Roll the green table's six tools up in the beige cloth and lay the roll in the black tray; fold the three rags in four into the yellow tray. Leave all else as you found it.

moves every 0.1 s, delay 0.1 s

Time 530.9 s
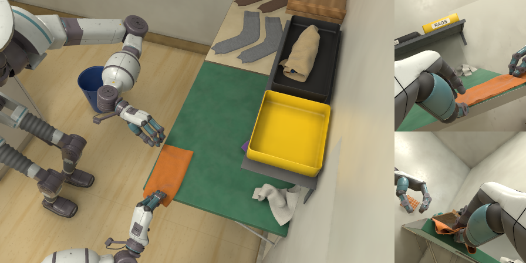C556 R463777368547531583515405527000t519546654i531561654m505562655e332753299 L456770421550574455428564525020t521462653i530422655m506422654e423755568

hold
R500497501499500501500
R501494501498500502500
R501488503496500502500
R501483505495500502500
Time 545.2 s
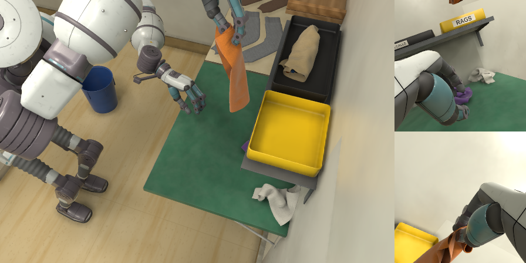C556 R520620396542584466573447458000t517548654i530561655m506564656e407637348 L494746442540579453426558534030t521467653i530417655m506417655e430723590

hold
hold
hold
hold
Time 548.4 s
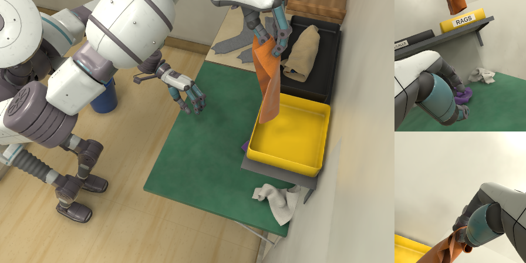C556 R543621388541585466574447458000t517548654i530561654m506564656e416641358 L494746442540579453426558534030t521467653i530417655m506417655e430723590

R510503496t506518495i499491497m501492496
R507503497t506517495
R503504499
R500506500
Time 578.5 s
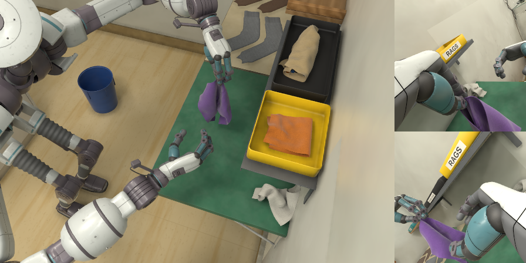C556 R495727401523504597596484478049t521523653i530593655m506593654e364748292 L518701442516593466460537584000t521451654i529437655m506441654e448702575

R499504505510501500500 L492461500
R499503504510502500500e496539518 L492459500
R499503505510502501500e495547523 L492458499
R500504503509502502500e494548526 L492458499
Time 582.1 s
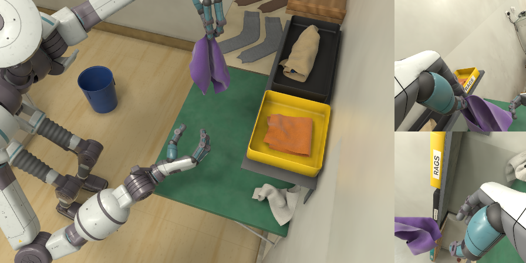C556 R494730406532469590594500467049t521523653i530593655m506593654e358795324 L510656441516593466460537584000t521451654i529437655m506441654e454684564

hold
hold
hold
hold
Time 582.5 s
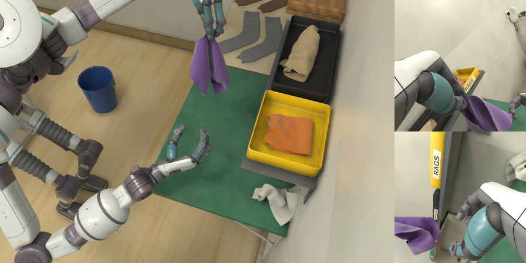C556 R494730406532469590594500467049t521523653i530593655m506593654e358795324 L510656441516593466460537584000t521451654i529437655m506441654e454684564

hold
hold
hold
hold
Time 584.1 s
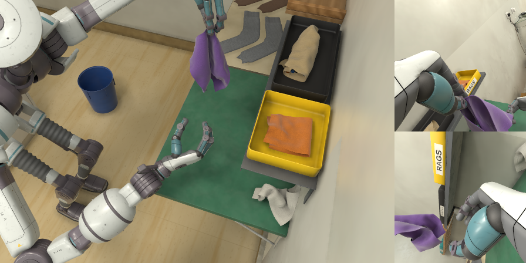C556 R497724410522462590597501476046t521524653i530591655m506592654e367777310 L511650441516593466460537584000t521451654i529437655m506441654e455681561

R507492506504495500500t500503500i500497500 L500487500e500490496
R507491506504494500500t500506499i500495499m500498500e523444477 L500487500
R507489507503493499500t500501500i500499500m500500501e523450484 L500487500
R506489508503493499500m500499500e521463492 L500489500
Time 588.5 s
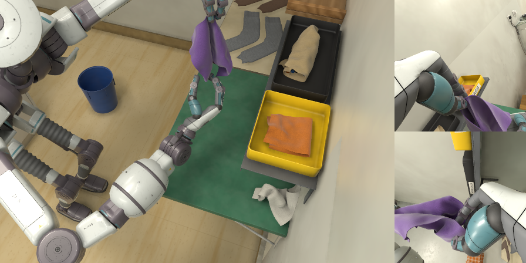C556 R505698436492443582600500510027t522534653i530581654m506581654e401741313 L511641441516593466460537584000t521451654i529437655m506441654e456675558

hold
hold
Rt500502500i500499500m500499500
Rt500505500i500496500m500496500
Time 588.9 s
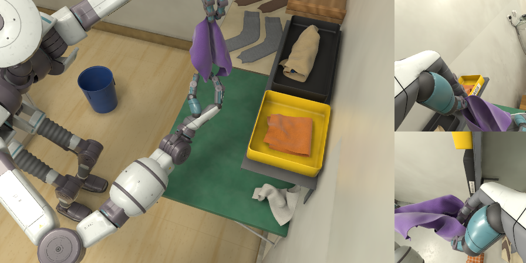C556 R505698436492443582600500510026t522534653i530581654m506581654e401741313 L511641441516593466460537584000t521451654i529437655m506441654e456675558

hold
Rt500505500i500496500m500496500
Rt500504500i500496500m500496500
Rt500504500i500496500m500496500
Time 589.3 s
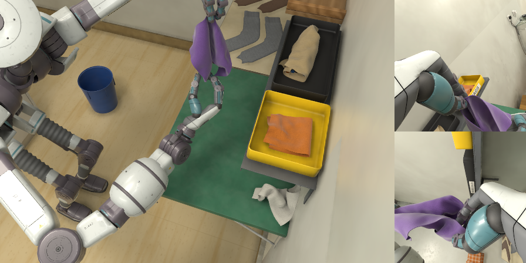C556 R505698436492443582600500510016t522540653i530576654m506576654e401741313 L511641441516593466460537584000t521451654i529437655m506441654e456675558

Rt499504500i500495500m500496500
Rt499504500i500495500m500496500
Rt500504500i500495500m500496500
Rt500504500i500495500m500495500
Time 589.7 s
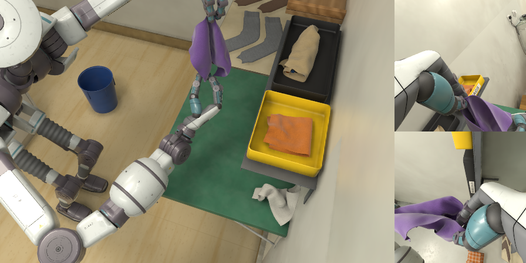C556 R505698436492443582600500510006t521545653i530570655m506571654e401741313 L511641441516593466460537584000t521451654i529437655m506441654e456675558

Rt500504500i500495500m500495500
Rt500504500i500495500m500495500
Rt500505500i500495500m500495500
Rt500505500i500494499m500495500
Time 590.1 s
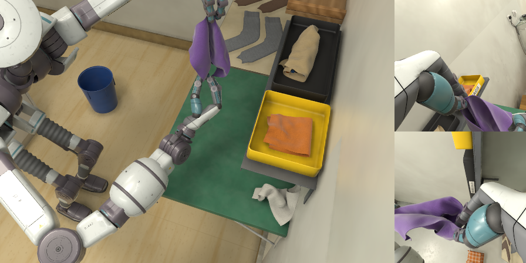C556 R505698436492443582600500510000t521548654i530566655m506566654e401741313 L511641441516593466460537584000t521451654i529437655m506441654e456675558

Rt500506500m500495500
Rt500505499i500496499m500499500
Rt501515495i499490496m500497498
Rt503524491i499483494m501493496
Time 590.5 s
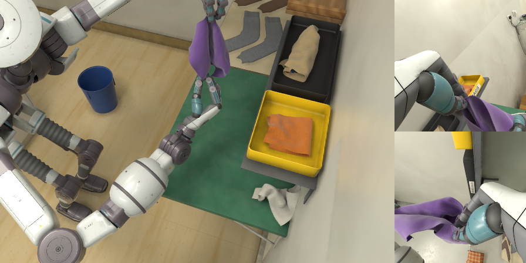C556 R505698436492443582600500510000t521548655i530565656m506564655e401741313 L511641441516593466460537584000t521451654i529437655m506441654e456675558

Rt504531487i499479491m501490495
hold
hold
hold
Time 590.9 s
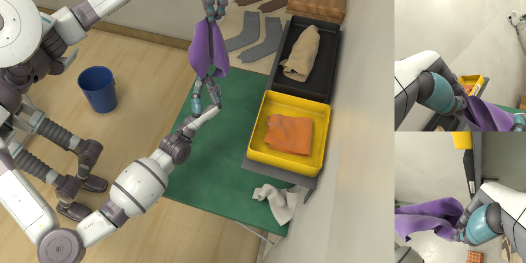C556 R505698436492443582600500510000t519548654i525563654m506563655e401741313 L511641441516593466460537584000t521451654i529437655m506441654e456675558

hold
hold
hold
hold
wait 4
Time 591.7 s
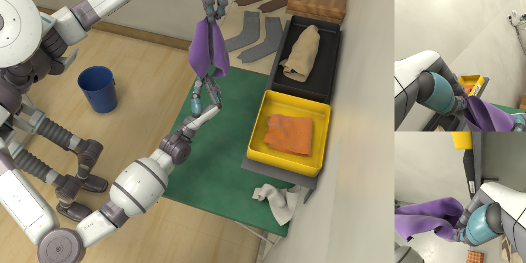C556 R505698436492443582600500509000t519548654i526563655m506563655e401741313 L511641441516593466460537584000t521451654i529437655m506441654e456675558

hold
hold
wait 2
R500499499498501499500 L500501501
R499499497496502499500 L501502503500499502500
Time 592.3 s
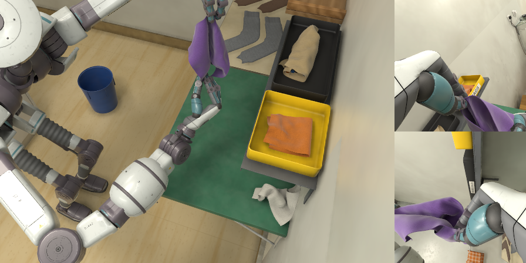C556 R505698436493443582600500509000t519548654i526563655m506563655e401741313 L511641441516593466460537584000t521451654i529437655m506441654e456676558

R498498495493503499500 L502504505499499504500
R498498494491503499500 L503505507499499505500
R498497493489504499500 L503507508498499506500
R497497493488505499500 L504508510498499506500
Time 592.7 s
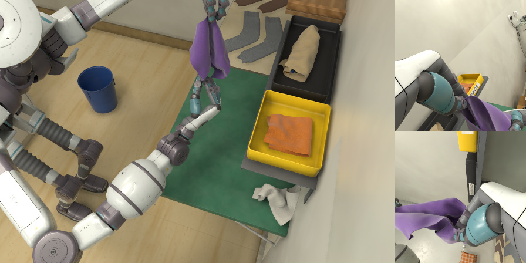C556 R504698434495452587600500505000t519548654i526563655m506563655e399737309 L511643443511593465457536583000t521451654i529437655m506441654e455677559

R497497492488505499500 L504511511498499506500
R496497491488505499500 L504511511499499506500
R496496490488505498500 L504512510499500505500
R496496488488505498500 L504512510t503472489i499519492m500507496
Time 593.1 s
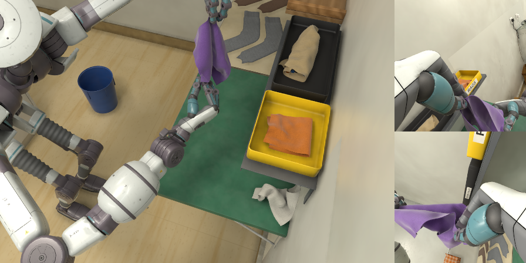C556 R503697431502468595600499498000t519548654i526563654m506563655e394734304 L513647448503593463453534581000t521451654i529437655m506441654e454681562

R496495488488505498500 L504515510t502484494i500508497m500497499
R496496489487505498500 L504517510500500501500t500508499i499486501m500481502
R495496490486504498500 L503518509499499502500t500526500i497472500m500466503e493508512
R496496490486505498500 L503520509499498503500t502530500i499470499m500470502
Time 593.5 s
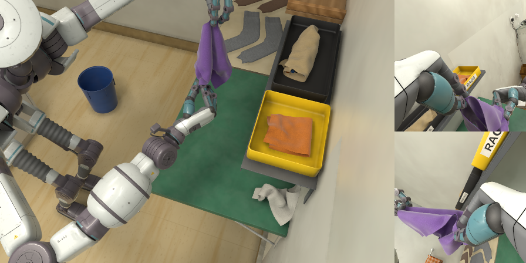C556 R502696427508485599599495491000t519548654i526563654m506563655e389728299 L514653451502593462453534581000t520452653i531433655m506431654e452685566

R496496491486505498500 L503520508497498504500t501523500i499478499m500483499
R496495491486505497500 L503521507496497507500t500508499i499491499m500494498
R497495491486505497500 L504522507495496509500m500498499
R496496491486505498500 L503522508495496509500
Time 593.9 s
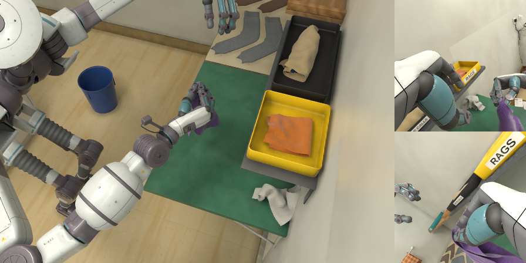C556 R500695422515504599598489486000t519548654i526563654m506563655e386721295 L515662454496591458447534578051t522478653i530406654m506408654e450690571

R496495491485505498500 L503523507494496510500
R496494491485505498500 L502523507494496510500
R496494491485505498500 L503523506494496510500e489511514
R496495491485504498500 L503523506494496509500
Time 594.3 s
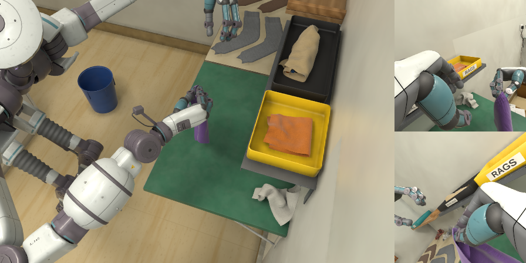C556 R499694418523524595597483481000t519548654i526563654m506563655e382711292 L516671457487586450438532571051t522478653i530406654m506407654e446696577

R496494491485504498500 L502524506494496508500
R496495491485505498500 L502526506494496507500
R497495492485505499500 L502525506494497507500
R497495493485504499500 L502525506494497507500
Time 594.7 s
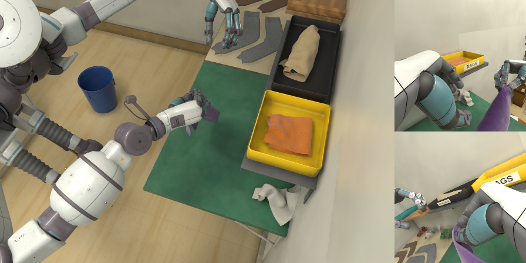C556 R498693414530542586595476479000t519548654i526562654m506563655e380702291 L516681459481579442430530565051t522478653i530406654m506407654e441702582

R497494494485504499500 L502526505493497507500
R497495494485504499500e498476501 L502526505493496507500
R498496495485504499500e500475502 L502526505493497507500e486508512
R498496496486504499500e501476504 L502525505493497507500
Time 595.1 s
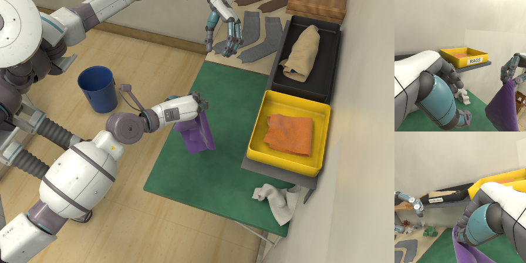C556 R497692410535558573593470479000t519548654i526562654m506563655e379692291 L517692461476571434424529559051t522478653i530406654m506407654e436707587

R498494497486503500500 L502523503493498506500
R498498496486503501500 L500526502494498506500t500499500i500501500
R500496497487504500500 L501523501493498505500t500497500m500501500
R499497497487504500500 L500523500492499506500t500499500
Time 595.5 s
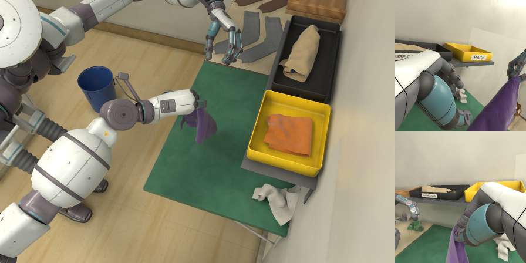C556 R496691408538571559592466481000t519548654i526562654m506563655e380684293 L517701462472562427420527553050t522477653i530407654m506407654e432710591

R499496498487503501500 L500524499492500506500t500498500
R499497498487503501500 L499525498492500506500t500495500i500503500m500502500
R500497498488503501500 L499525497491499506500t500500501i500499500m500500501
R500497498488503502500e504478509 L499524496491499506500t500497500i500502500m500501500
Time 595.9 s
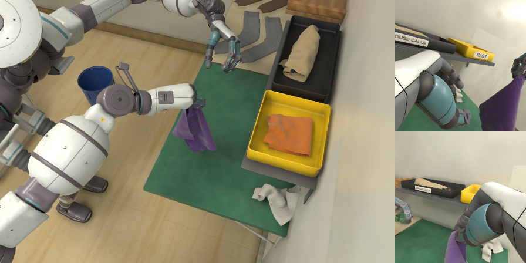C556 R496690406540581543592463483000t519548654i526562654m506563655e382677296 L517711461468550420417527549045t522474653i530408654m506408654e429715592

R499497498489503502500 L498524495491500506500t499503500i500499500m500499500
R499497499489503502500 L498524494491500506500i500501501m500500499
R500498499490503502500 L498523494491500505500
R500498499490502502500 L498522494492500505500t500501500i500501500m500501500e499523497
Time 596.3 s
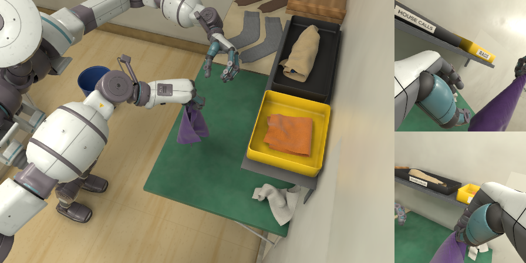C556 R496689405540587528592463485000t519548654i526562654m506563655e384669300 L516720459465537414415526545047t521476653i530408655m506408654e428721592

R500499499490503502500 L498520495493500505500e499525496
R500499500490503502500 L498518495493500505500t500499500e499526495
R500498501490503503500 L499514495494500503500e499523495
R501498500491502503500e509490511 L499512496495500503500e499519496
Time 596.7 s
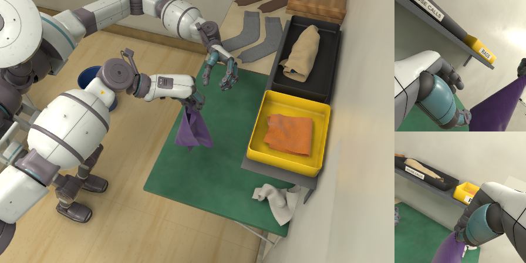C556 R496689404538591514592464486000t519548654i526562654m506563655e386662305 L515727456463525411413525543046t521476653i530409654m506409654e428732590

R500499500492502502500 L499508497t500497500i500502500m500501500e499515496
R500500499495502502500 L499505498498500501500t500499500i501500500
R500499500497501501500
Lt500501500i500499500
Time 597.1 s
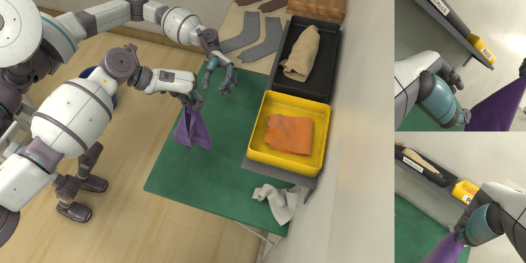C556 R496688403535594505593466487000t519548654i526562654m506563655e388660308 L515730455463521410412524542044t521474653i530410654m506410654e427736589

L500500500
hold
hold
hold
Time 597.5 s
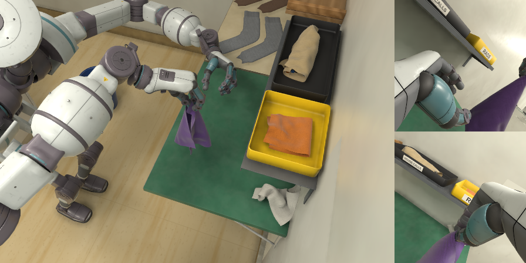C556 R496688404535594504593466488000t519548654i526562654m506563655e389660308 L514730455463520410413524542045t521475653i530409654m506410654e427736589

hold
hold
hold
hold
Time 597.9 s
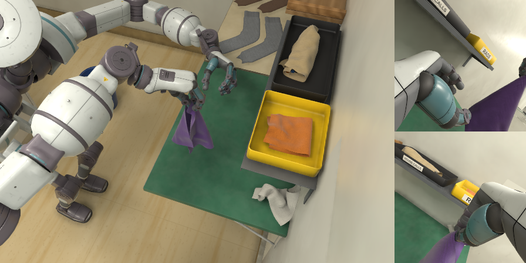C556 R496688404535594504593466488000t519548654i526562654m506563655e389660308 L514730455463521410413525542045t521475653i530409654m506410654e427736589

hold
hold
hold
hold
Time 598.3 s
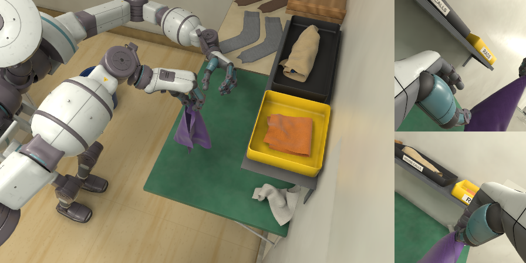C556 R496688404535594504593466488000t519548654i526562654m506563655e388660308 L514730455463521410413525542045t521475653i530409654m506410654e427736589

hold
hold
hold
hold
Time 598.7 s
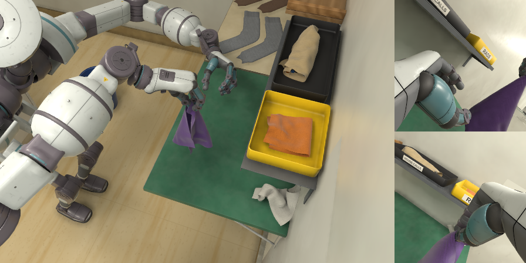C556 R496688404535594504593466488000t519548654i526562654m506563655e388660308 L514730455463521410413525542045t521475653i530409654m506410654e427736589

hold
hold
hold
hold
